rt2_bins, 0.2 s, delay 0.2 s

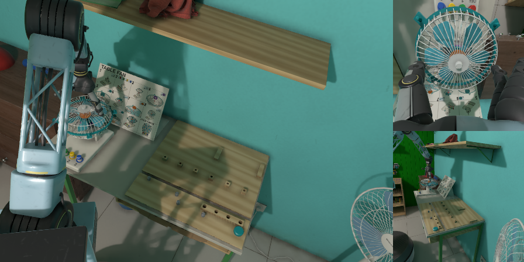R 732 -25 248, 4 7 -100, 55 83 8, 152, tips 0 -91 177, 30 125 157, 0 90 178, -30 125 157. Camera -314 -244 1151, 67 -22 -71, -18 -97 14

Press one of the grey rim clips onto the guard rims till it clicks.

0 124 124 137 128 128 125 18 128 134 128 128 128 128 128 122 128 128 128 128
